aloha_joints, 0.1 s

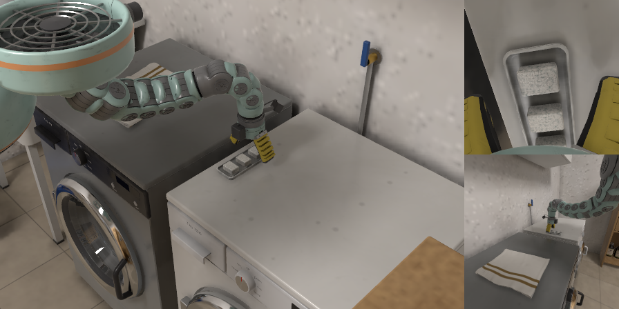R joints 69 15 -28 13 -35 -35 -35, 622 -225 30, 7 1 -100, 0 -100 -1, 78. Torso joints 647. Camera -248 -1064 958, 54 57 -62, 72 -69 -1
[1.197, 0.256, -0.486, 0.225, -0.619, -0.604, -0.615, 0.90, 0.647]

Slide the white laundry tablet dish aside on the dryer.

[1.200, 0.258, -0.469, 0.207, -0.577, -0.578, -0.593, 0.89, 0.647]
